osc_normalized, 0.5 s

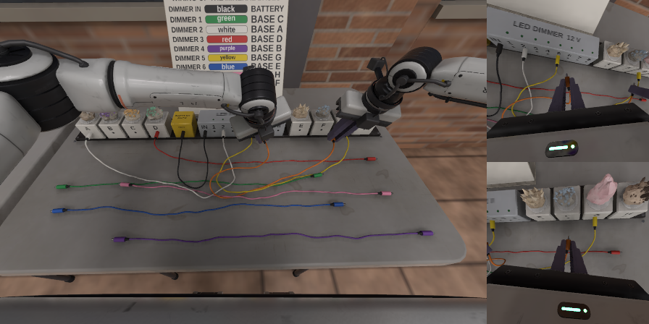R 563 -280 89, 30 10 -95, -12 -98 -15, 11. L 548 -57 99, 47 -14 -87, 26 -92 29, 11. Base. Head 0 53. Camera 144 0 506, 61 0 -79, 0 -100 0

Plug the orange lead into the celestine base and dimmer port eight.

[0.098, 0.005, -0.136, 0.030, -0.017, 0.220, 1.00, 0.217, -0.353, -0.176, -0.041, -0.050, -0.338, 1.00, 0.000, 0.000, 0.000, 0.000, 0.000]
